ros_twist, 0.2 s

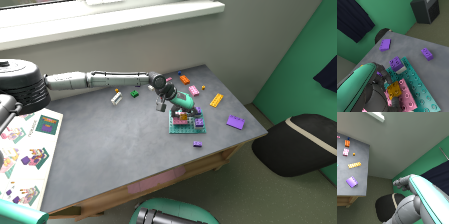R 396 -339 377, 0 0 -100, 100 0 0, 96, tips 15 -12 123, 21 106 124, 4 106 125, -13 107 122, -28 104 102. L 515 41 32, -2 1 -100, -22 98 1, 20, tips 17 -22 107, 17 -68 108, 7 -45 63, -10 -43 56, -22 -42 51. Base. Head 12 40. Camera 175 18 507, 59 16 -79, 20 -98 -5

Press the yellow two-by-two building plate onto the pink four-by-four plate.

right_twist: {linear: {x: 0.000, y: 0.000, z: 0.000}, angular: {x: 0.00, y: 0.00, z: 0.00}}
right_gripper: {position: 0.096}
right_thumb: {thumb_x: 0.000, thumb_y: 0.000, thumb_z: 0.000}
right_index: {index_x: 0.000, index_y: 0.000, index_z: 0.000}
right_middle: {middle_x: 0.000, middle_y: 0.000, middle_z: 0.000}
right_ring: {ring_x: 0.000, ring_y: 0.000, ring_z: 0.000}
right_little: {little_x: 0.000, little_y: 0.000, little_z: 0.000}
left_twist: {linear: {x: 0.000, y: 0.000, z: 0.002}, angular: {x: 0.00, y: 0.00, z: 0.00}}
left_gripper: {position: 0.022}
left_thumb: {thumb_x: -0.001, thumb_y: 0.007, thumb_z: -0.002}
left_index: {index_x: 0.000, index_y: 0.000, index_z: 0.000}
left_middle: {middle_x: 0.000, middle_y: 0.000, middle_z: 0.000}
left_ring: {ring_x: 0.000, ring_y: 0.000, ring_z: 0.000}
left_little: {little_x: 0.000, little_y: 0.000, little_z: 0.000}
cmd_vel: {linear: {x: 0.000, y: 0.000}, angular: {z: 0.00}}
head: {pan: 0.00, tilt: 0.00}
